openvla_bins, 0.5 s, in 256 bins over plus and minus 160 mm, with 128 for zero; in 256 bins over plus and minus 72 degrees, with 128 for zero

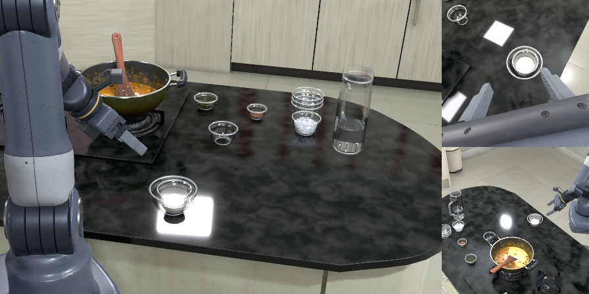R -190 -11 1411, 55 54 64, 56 32 -76, 80. Camera 861, 4 -87 -49

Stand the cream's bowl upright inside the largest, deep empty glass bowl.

done
